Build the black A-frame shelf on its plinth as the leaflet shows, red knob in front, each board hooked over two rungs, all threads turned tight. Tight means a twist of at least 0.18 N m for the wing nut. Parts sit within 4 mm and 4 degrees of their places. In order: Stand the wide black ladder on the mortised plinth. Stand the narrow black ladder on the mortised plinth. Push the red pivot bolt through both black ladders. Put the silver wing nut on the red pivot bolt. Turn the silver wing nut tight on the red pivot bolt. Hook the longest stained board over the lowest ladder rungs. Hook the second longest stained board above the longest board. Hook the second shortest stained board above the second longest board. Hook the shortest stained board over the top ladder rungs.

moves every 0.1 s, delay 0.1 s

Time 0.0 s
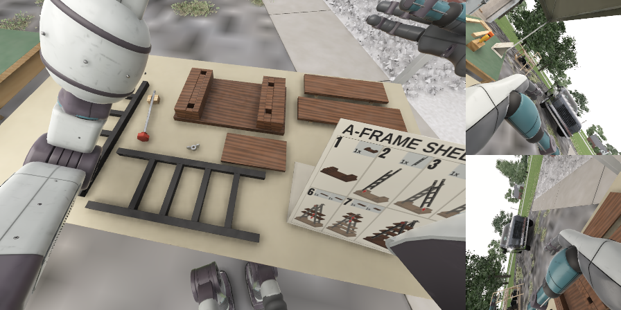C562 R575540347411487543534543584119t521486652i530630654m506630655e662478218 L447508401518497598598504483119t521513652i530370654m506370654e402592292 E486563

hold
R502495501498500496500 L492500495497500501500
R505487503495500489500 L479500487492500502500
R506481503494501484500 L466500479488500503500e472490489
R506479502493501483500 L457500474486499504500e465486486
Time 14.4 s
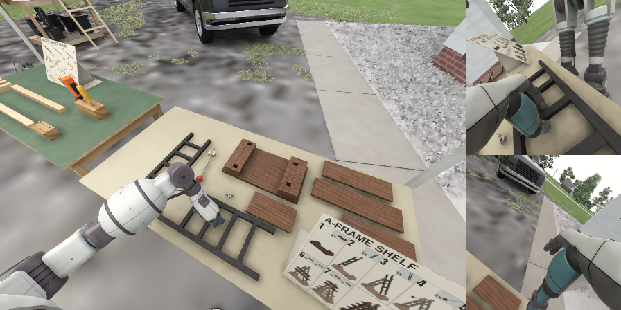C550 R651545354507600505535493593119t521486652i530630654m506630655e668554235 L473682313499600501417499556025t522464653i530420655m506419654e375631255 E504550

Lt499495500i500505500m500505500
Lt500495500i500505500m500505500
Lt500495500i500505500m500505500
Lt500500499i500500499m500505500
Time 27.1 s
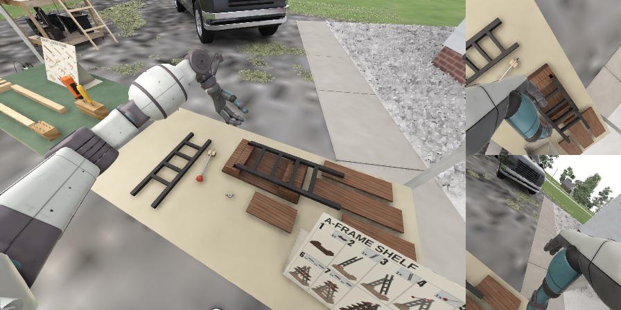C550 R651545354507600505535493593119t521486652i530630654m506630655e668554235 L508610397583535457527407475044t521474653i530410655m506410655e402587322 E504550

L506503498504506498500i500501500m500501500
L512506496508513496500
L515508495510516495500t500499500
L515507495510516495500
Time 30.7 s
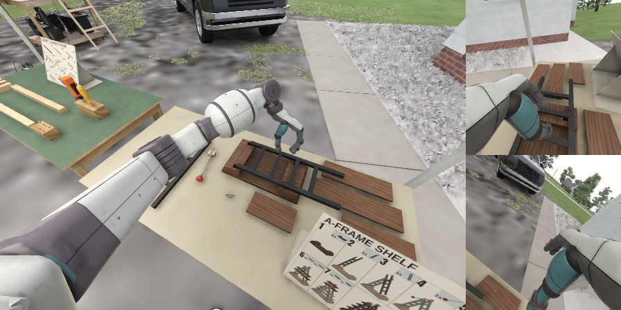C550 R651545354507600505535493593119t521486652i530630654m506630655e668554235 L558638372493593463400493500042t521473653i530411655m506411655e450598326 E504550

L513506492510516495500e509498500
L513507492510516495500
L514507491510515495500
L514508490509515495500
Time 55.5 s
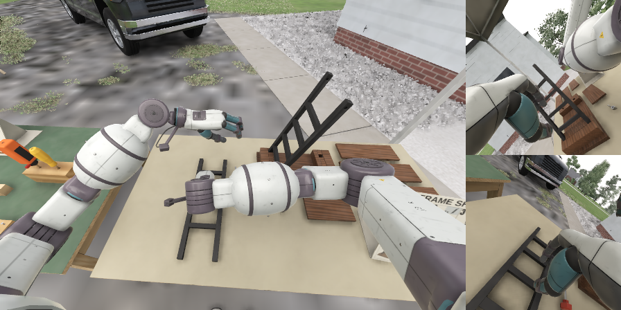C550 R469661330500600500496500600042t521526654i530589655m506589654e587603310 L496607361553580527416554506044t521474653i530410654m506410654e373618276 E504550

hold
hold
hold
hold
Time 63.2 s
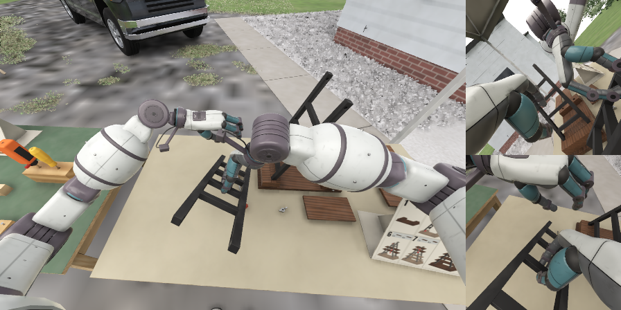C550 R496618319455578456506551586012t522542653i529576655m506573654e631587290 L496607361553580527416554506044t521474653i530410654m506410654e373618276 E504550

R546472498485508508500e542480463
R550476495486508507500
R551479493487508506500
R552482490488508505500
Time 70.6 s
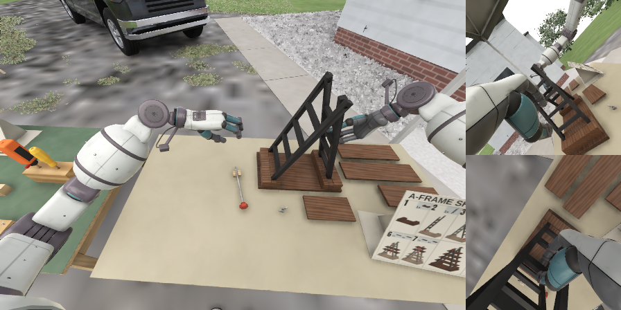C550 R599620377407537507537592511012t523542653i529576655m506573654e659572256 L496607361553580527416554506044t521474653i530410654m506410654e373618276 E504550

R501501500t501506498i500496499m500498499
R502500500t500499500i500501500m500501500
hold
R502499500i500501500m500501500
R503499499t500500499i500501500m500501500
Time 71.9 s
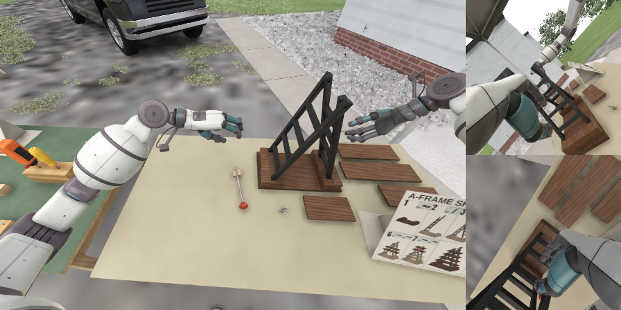C550 R618613376407537507537592511044t521525654i529590655m506590654e662567252 L496607361553580527416554506044t521474653i530410654m506410654e373618276 E504550

hold
hold
L504513495498499504500t500498500i500501500m500501500
L509528489495497509500t500495500i500504500m500504500
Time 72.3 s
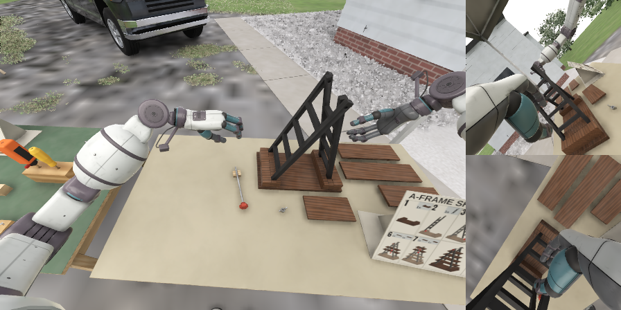C550 R618613376407537507537592511044t521525653i529590655m506590654e662567252 L497609360551582526415552505043t521474653i530410654m506410654e373618276 E504550

L512540485492496512500t500495500
L513544484491496514500i500504500m499504500
L514547483491496515500t500496500m500501500
L514547483491495515500t500501500i499500500
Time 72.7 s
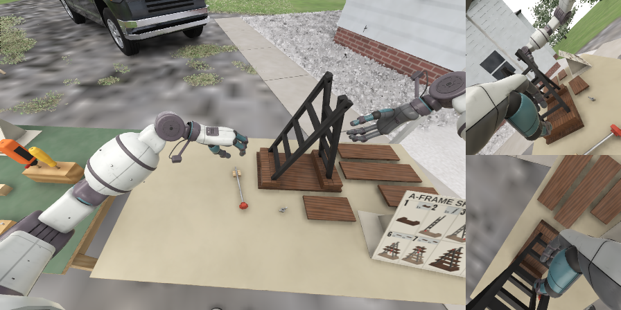C550 R618613376407537507537592511044t521525653i529590655m506590654e662567252 L501629353533593518406534494033t522468653i530415654m506414654e375619278 E504550

L514548483491495515500t500499500i500501500m500501500
L514548483491495515500t500493498i500505499m500503499
L513544484491496514500t499500500i500499500m499500500
L512539486492496512500t500502500i500499500m500500501
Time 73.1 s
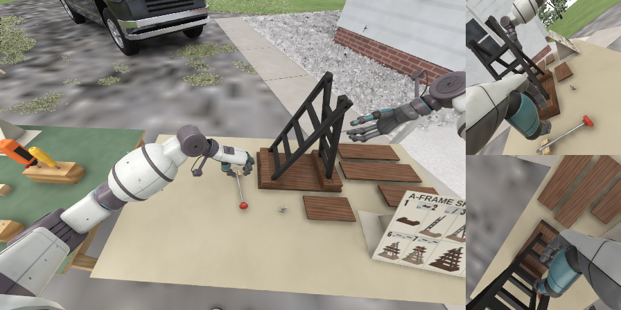C550 R618613376407537507537592511044t521525653i529590655m506590654e662567252 L506649346511599506402512484028t521465652i530418654m506416654e383623281 E504550

L509531489494497510500t500504501m500500501
L507524491496498508500
L503513496
hold
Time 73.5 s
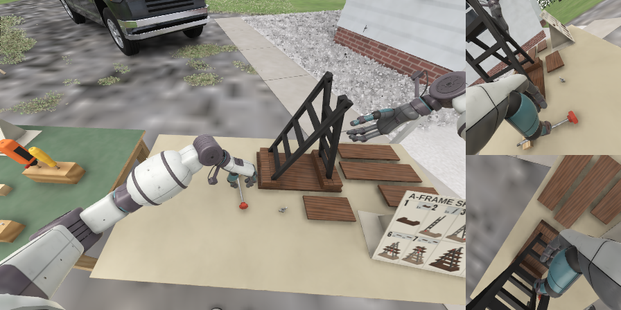C550 R618613376407537507537592511044t521525653i529590655m506590654e662567252 L509660342500600500402500480033t521469653i530416654m506416655e388626282 E504550

L500500500500500500500
hold
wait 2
L501499500
hold
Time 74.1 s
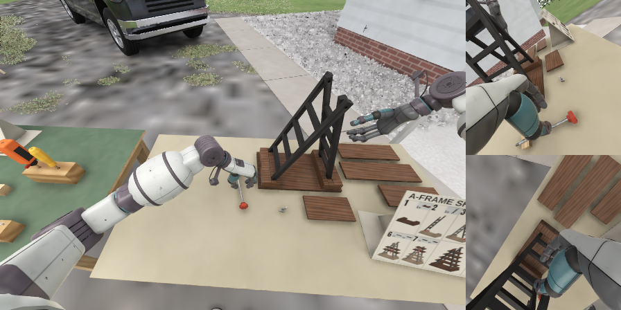C550 R618613376407537507537592511044t521525653i529590655m506590654e662567252 L509660342500600500402500480033t521469653i530416654m506416655e389626282 E504550

hold
hold
L500514499
L499527499500499500500
L499535499
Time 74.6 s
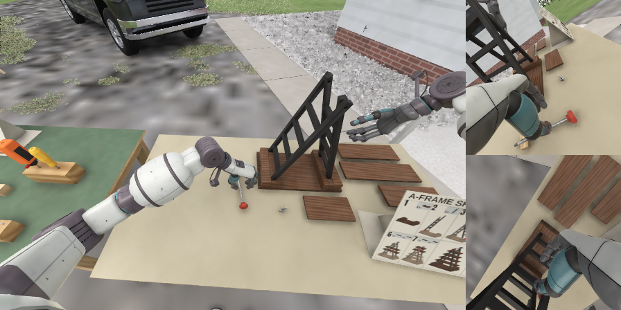C550 R618613376407537507537592511044t521525653i529590655m506590654e662567252 L509666342500600500402500480033t521469653i530416654m506416655e389627280 E504550

L499533500501499500500
L500529500
L500524499
L499518500
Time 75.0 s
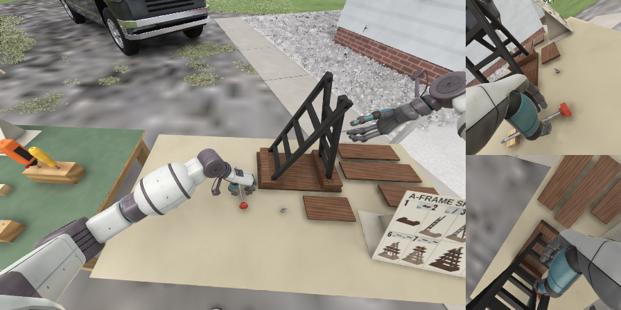C550 R618613376407537507537592511044t521525653i529590655m506590654e662567252 L509678342500600500402500479033t521469653i530416654m506416655e390631276 E504550

L500513500
L500508500
hold
hold
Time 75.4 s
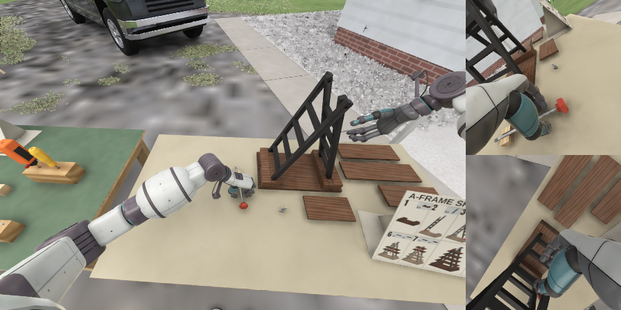C550 R618613376407537507537592511044t521525653i529590655m506590654e662567252 L509682342500600500402500479033t521469653i530416654m506416655e390631275 E504550

hold
L500498499
L500497499
hold
hold
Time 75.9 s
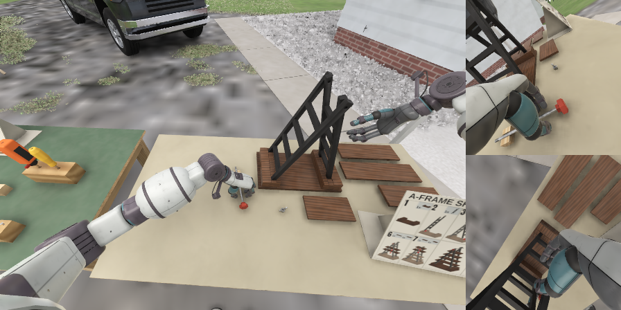C550 R618613376407537507537592511044t521525653i529590655m506590654e662567252 L509681342500600501402500479033t521469653i530416654m506416655e390631275 E504550

hold
Lt500496500i500502500m500504500
Lt500495500i500503500m500505500
Lt500495500i500503500m500506500
Lt500496500i500503500m500506499
Lt500496500i500503500m500506499
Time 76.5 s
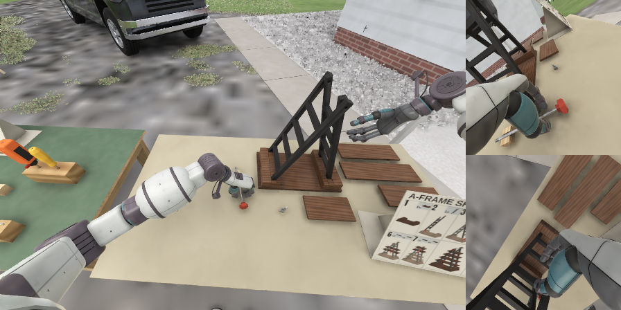C550 R618613376407537507537592511044t521525653i529590655m506590654e662567252 L509681342500600501402500479023t521463653i530419654m506422655e390631275 E504550

Lt500496500i500504500m500505500
Lt500496500i500504500m500504500
Lt500496500i500504500m500504500
Lt500496500i500504500m500499500
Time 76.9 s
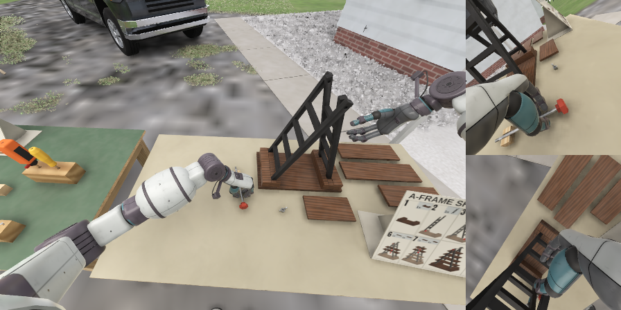C550 R618613376407537507537592511044t521525653i529590655m506590654e662567252 L509681342500600501402500479013t522459653i530423654m506428654e390631275 E504550

Lt500496500i500504500m500499500
Lt500496500i500504500
Lt500496500i500504500
Lt500501500i500504500
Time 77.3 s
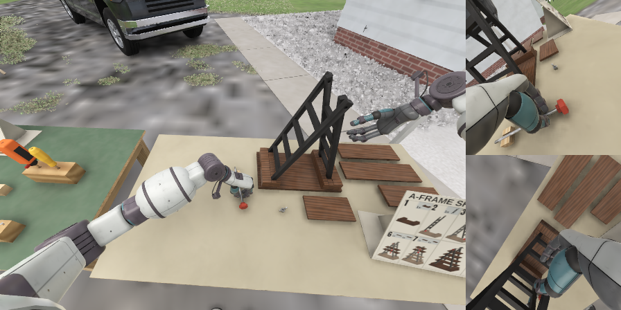C550 R618613376407537507537592511044t521525653i529590655m506590654e662567252 L509681342500600501402500479006t522454653i530428654m506427654e390631275 E504550

Li500502500
Lt500491497i500504498m500503499
Lt501482494i499509496m500505498
Lt502476491i499513494m500507497
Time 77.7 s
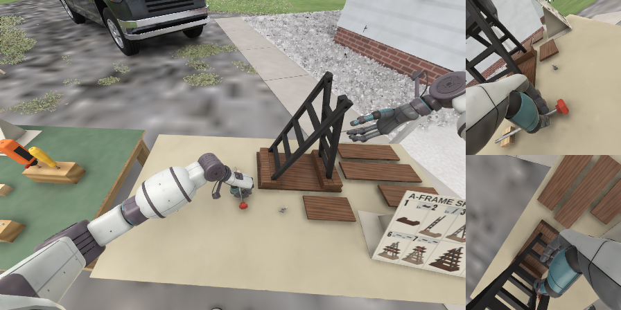C550 R618613376407537507537592511044t521525653i529590655m506590654e662567252 L509681342500600500402500479003t522453653i530430654m506428654e390631275 E504550

hold
Li500514495
Lt503480493m501507497
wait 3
Lt504480492
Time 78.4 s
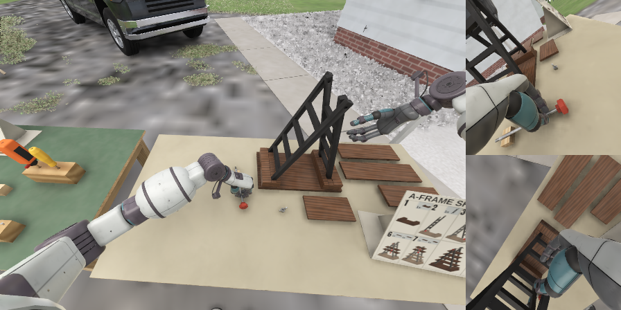C550 R618613376407537507537592511044t521525653i529590655m506590654e662567252 L509681342500600500402500479001t522451653i530431654m506429654e390631275 E504550

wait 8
L500493499
L500486499
L499479500
L500474501
L500471501
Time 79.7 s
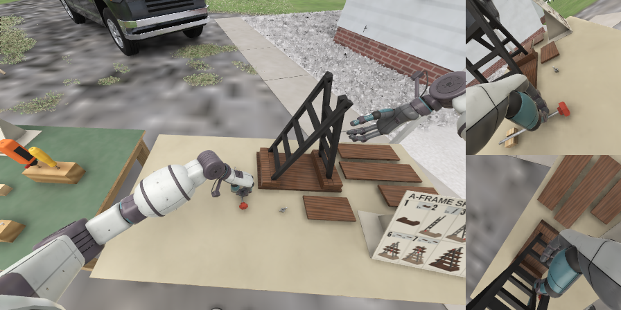C550 R618613376407537507537592511044t521525653i529590655m506590654e662567252 L508674341500600501402500479000t522444650i530434653m506434652e389629277 E504550

L500472500
L500476500
L500480501
L500488500
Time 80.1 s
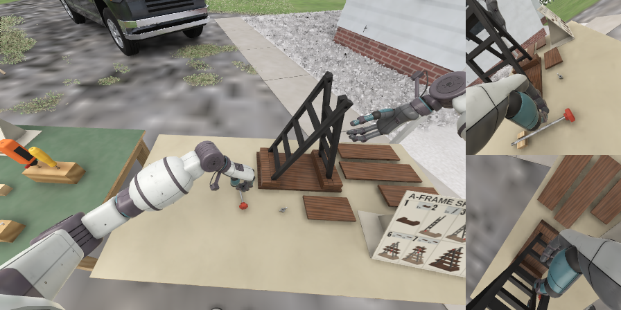C550 R618613376407537507537592511044t521525653i529590655m506590654e662567252 L509663341500600501402500479000t521445650i530433654m506434652e388627281 E504550

hold
hold
hold
L500496500500499500500t500511503i500495501m499494503
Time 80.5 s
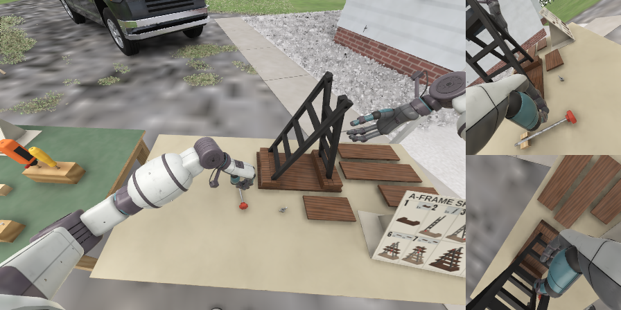C550 R618613376407537507537592511044t521525653i529590655m506590654e662567252 L509661341500600501402500479000t521445650i530433654m506434652e388627281 E504550

L500492500500498500500t500516503i500491501m499490503
Lt500518502i500488501m500488502
L500498500t500515501i500488501m500489501
Lt500510500i500490500m500491500
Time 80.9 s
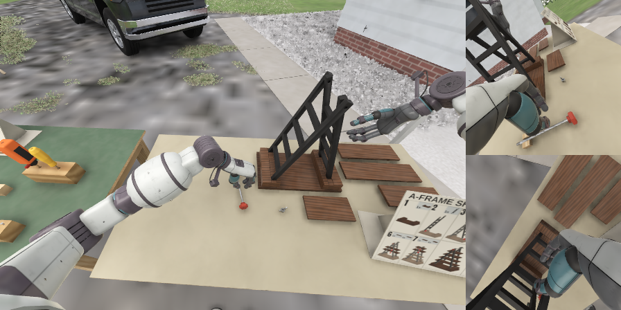C550 R618613376407537507537592511044t521525653i529590655m506590654e662567252 L508659341500600501403500477022t521463653i530421655m506421654e388626281 E504550

Lt500506500i500495500
Lt500502500
L500502500
L500513500
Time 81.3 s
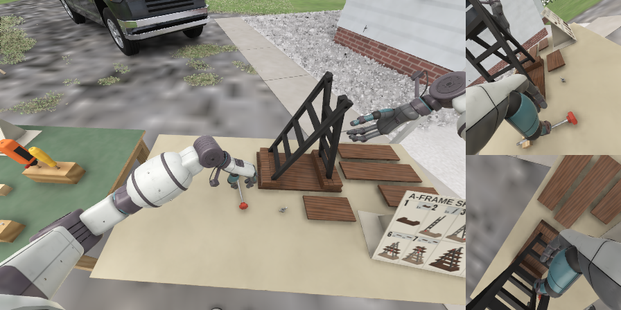C550 R618613376407537507537592511044t521525653i529590655m506590654e662567252 L508659341500600501403500477032t521468653i530416655m506416654e388626281 E504550

L500526500
L499534500
L499534500
L499531500
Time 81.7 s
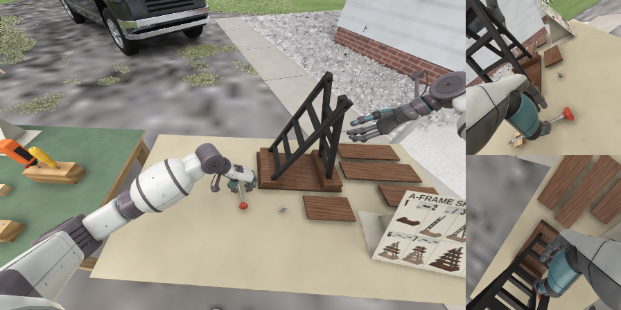C550 R618613376407537507537592511044t521525653i529590655m506590654e662567252 L508672341500600500403500477032t521468653i530416655m506416654e389629277 E504550

L500525500
L500518500
L500514500
L500509500
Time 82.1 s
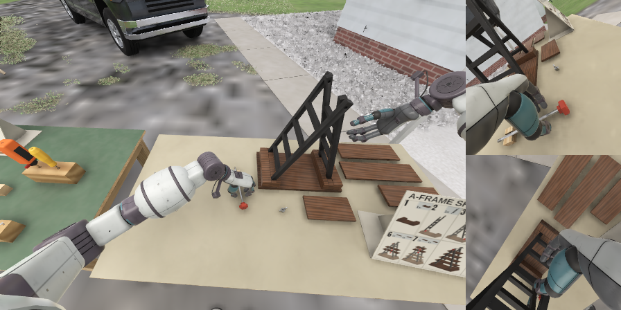C550 R618613376407537507537592511044t521525653i529590655m506590654e662567252 L508680342500600500403500477032t521468653i530416655m506416654e390631275 E504550

hold
L500500500
hold
Lt500498500i500502500m500501500
Lt500495500i500505500m500505500
Li500506500
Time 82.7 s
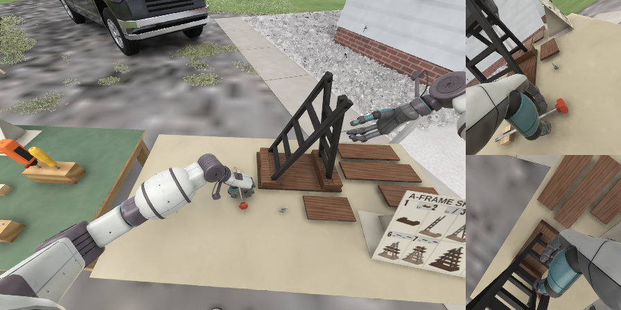C550 R618613376407537507537592511044t521525653i529590655m506590654e662567252 L508681342500600501403500477030t521467653i530417655m506417654e390632275 E504550

Lt500496500i500506500m500505500
Lt500496500i500506500m500505500
Li500506500m500505500
Lt500496500i500506500m500505500
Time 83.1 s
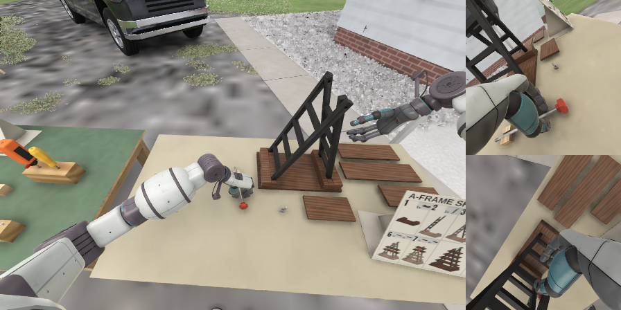C550 R618613376407537507537592511044t521525653i529590655m506590654e662567252 L508681342500600501403500477017t521461653i530425655m506424654e390632275 E504550

Lt500496500i500506500m500505500
Lt500496500i500506500m500505500
Lt500496500i500507499m500505500
Lt500496500m500505500
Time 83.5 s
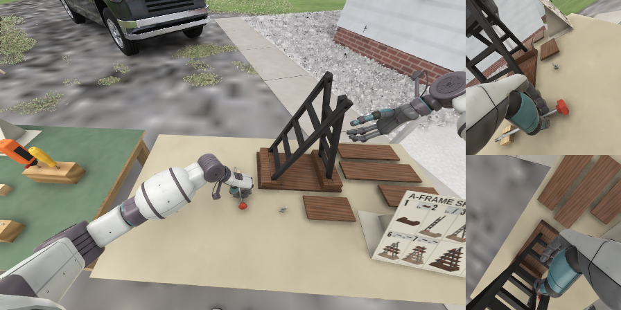C550 R618613376407537507537592511044t521525653i529590655m506590654e662567252 L508681342500600501403500477006t521457653i530432655m506430655e390631275 E504550

Lt500496499m500501499
Lt501487496i499508497m500503498
Lt502479492i499513494m501506496
Lt503478491i499515493
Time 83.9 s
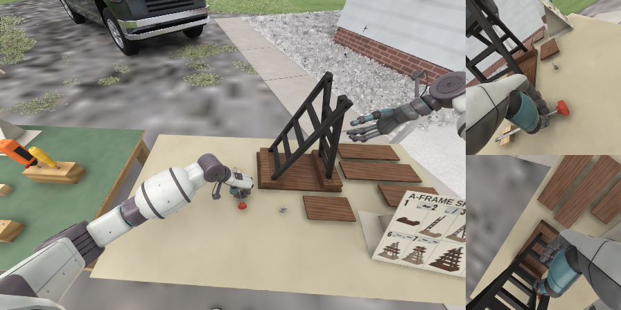C550 R618613376407537507537592511044t521525653i529590655m506590654e662567252 L508681342500600501403500477002t521455653i530434655m506431654e390631275 E504550

Lt503477492i499516494m501508497
Lt503478492m500508497
hold
Li500516493
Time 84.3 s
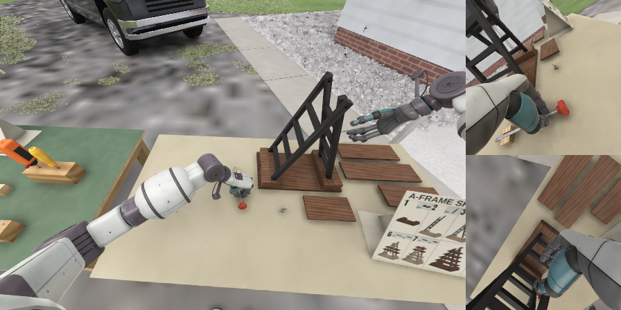C550 R618613376407537507537592511044t521525653i529590655m506590654e662567252 L508681342500600501403500477001t521455653i529434655m506432654e390632275 E504550

Lt504478492
Li500512495
hold
Lt504478492
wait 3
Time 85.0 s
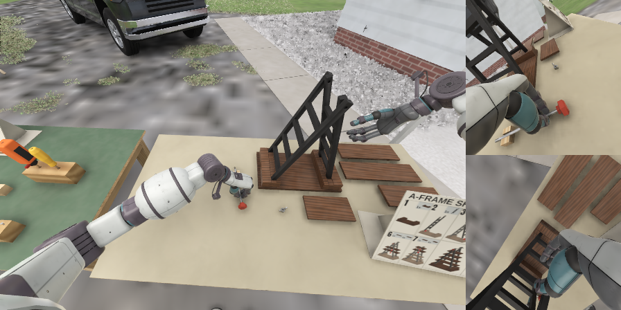C550 R618613376407537507537592511044t521525653i529590655m506590654e662567252 L508681342500600501403500477002t521455653i529434655m506432654e390631275 E504550

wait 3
L500494500
L500486500
L500478500
L500473500
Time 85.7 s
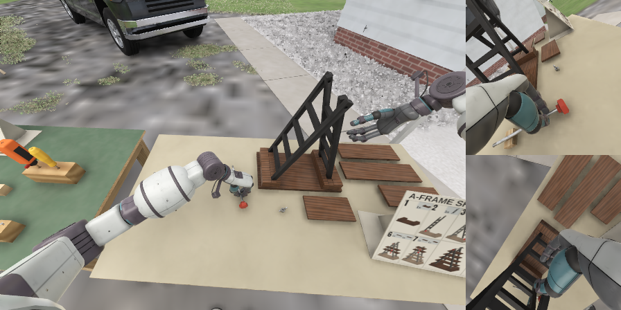C550 R618613376407537507537592511044t521525653i529590655m506590654e662567252 L508676341500600501403500477001t522454653i529433655m506432654e389630276 E504550

L500471500
L500471500
L500475500
L500480501
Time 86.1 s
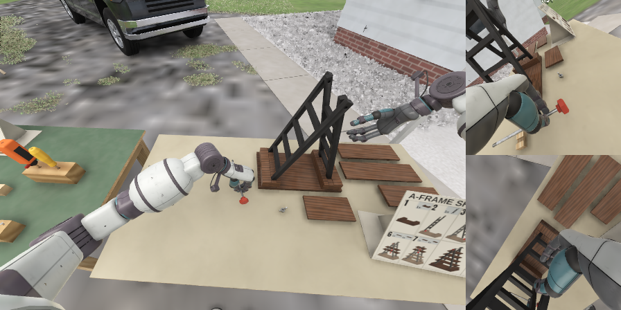C550 R618613376407537507537592511044t521525653i529590655m506590654e662567252 L508664341500600501403500477001t522454653i529433655m506432654e388628279 E504550

L500488501
hold
hold
hold
E498500
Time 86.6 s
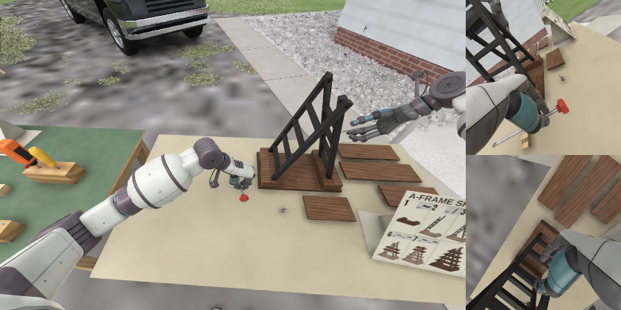C550 R618613376407537507537592511044t521525653i529590655m506590654e662567252 L508661342500600501403500477001t522454653i529433655m506432654e388627280 E504550

E481500
E452500
E420500
E399500
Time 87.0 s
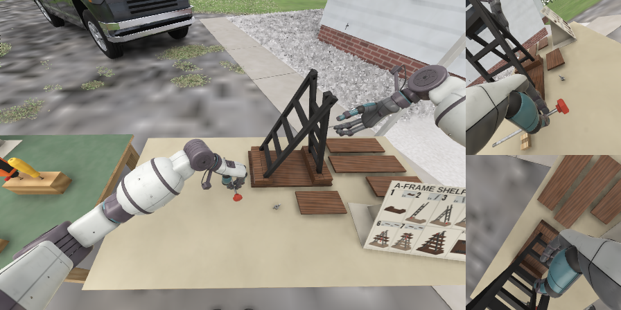C550 R593613392407537492535592517044t521525653i529590655m506590654e656567278 L490661342500600501407500462001t522454653i529433655m506432654e381627262 E494550

E397500
E416500
hold
hold
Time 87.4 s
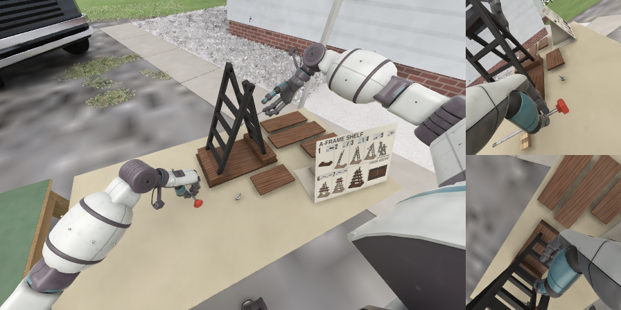C550 R527613416417537458526592529044t521525653i529590655m506590654e627567332 L450661331499600500428500431001t522454653i529433655m506432654e378627216 E473550

hold
hold
hold
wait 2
R506498500504493501500 L506493499501500499500
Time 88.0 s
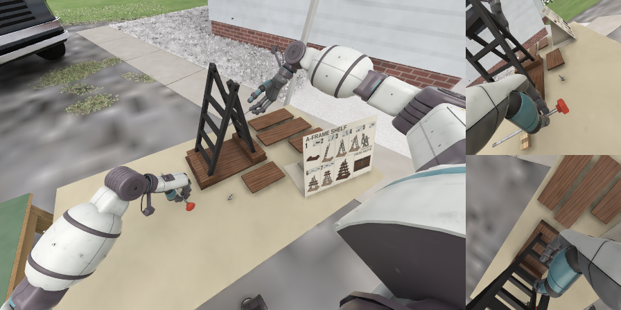C550 R521613417418537456526592529044t521525653i529590655m506590654e624567336 L447661329499600500430500429001t522454653i529433655m506432654e378627213 E471550

R511496501508487502500 L511486499502500498500
R514495501510484502500 L514482499503500497500
R513495499510484502500 L515481500503500497500
R513495499510484502500 L517480500503500496500
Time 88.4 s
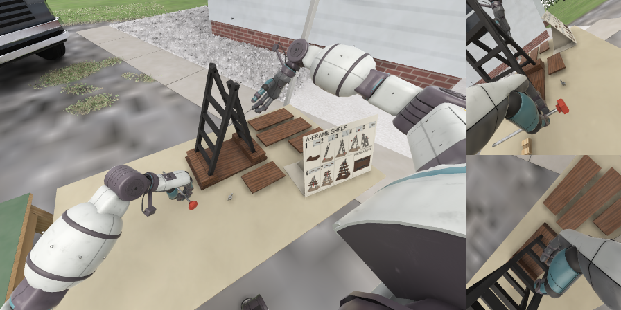C550 R526611416426541446517588544044t521525653i529590655m506590654e625566336 L452656329503600504430504429001t522454653i529433655m506432654e379627213 E471550

R513495500510484501500 L518477501504501496500
R512495500510484501500 L519477501503501496500
R512495500509484502500 L520477501503501496500
R512495499509484502500 L521478501503501496500
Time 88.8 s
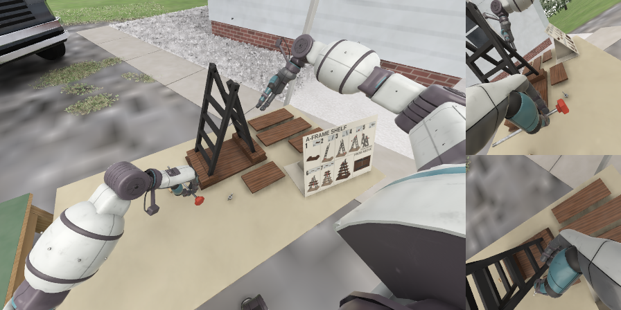C550 R532609416440548436502581559044t521525653i529590655m506590654e625565335 L460646330508599508430512430001t522454653i529433655m506432654e381629216 E471550

R512495499510484502500 L521477501503501497500
R513494499510484502500 L520476501502502497500
R513495499510484502500 L520477500502502497500
R512495499510484502500 L520477500502502497500
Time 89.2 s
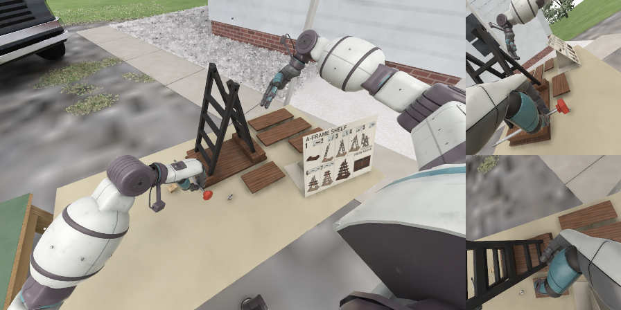C550 R538607415454556431485571568044t521525653i529590655m506590654e627564335 L469636330513598512429518432001t522454653i529433655m506432654e383629221 E471550

R512495499509484501500e503494498 L521477500501502497500
R513494499509484501500 L521476500501502497500
R513494499510484502500 L520477500502502497500
R513496497510484502500 L520477499502502497500
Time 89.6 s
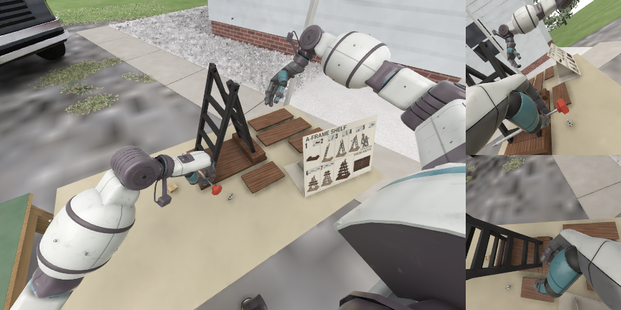C550 R544606415469566431466560572044t521525653i529590655m506590654e628563334 L478627330517597514428522434001t522454653i529433655m506433654e387630228 E471550

R512495497510484502500 L520476499501502498500
R512494498509484502500 L521476499501502498500
R512494498509484502500 L521477499501502498500
R513495498510484502500 L521477498501502498500
